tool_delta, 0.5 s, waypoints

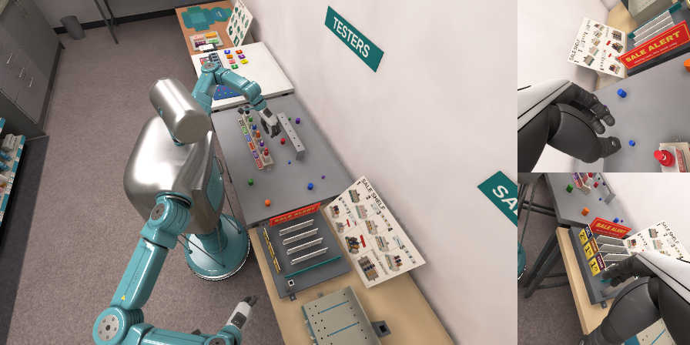R -73 927 54, 0 100 0, 54 0 84, 96, tips 15 -12 123, 24 105 124, 4 106 125. L 38 871 829, 6 100 3, -79 3 62, 16, tips 15 -34 124, 24 -65 125, 4 -66 125. Base. Camera 1114, -2 83 56, 100 2 0

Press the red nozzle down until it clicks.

R500500500500500500500t500500500i499500500m500500500 L512508504497507501499t500500501i500500500 B499500500
